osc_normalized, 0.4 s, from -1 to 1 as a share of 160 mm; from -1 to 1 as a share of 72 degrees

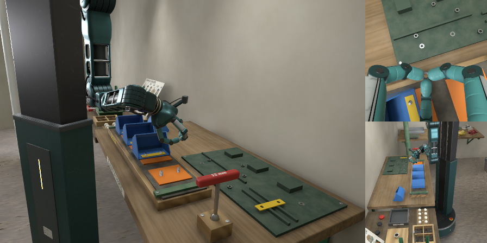R 155 -308 963, 40 -42 -81, -92 -21 -34, 10, tips 0 -13 136, 11 6 136, -11 7 136. Base. Camera -544 -682 1242, 85 45 -26, 48 -88 4

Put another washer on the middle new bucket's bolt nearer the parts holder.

[-0.004, 0.242, -0.104, 0.301, -0.202, -0.145, 0.92, 0.000, 0.000, 0.000, 0.000, 0.000, 0.000, 0.000, 0.000, 0.000, 0.000, 0.000, 0.000]
